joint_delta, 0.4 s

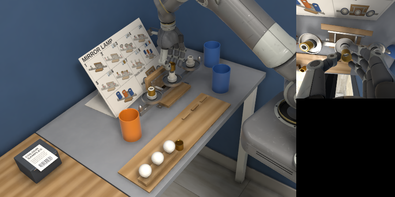R joints -29 42 -44 94 13 67 33, 646 -30 172, 1 -3 -100, 24 -97 3, 28, tips 0 -25 175, 30 20 177, 0 26 178, -30 20 177. Torso joints 815. Base. Camera -240 796 948, 62 -48 -62, -66 -74 -9

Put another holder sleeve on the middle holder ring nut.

R501508506505512485502485t500505498i500500500m500493498r500500499 B500500500
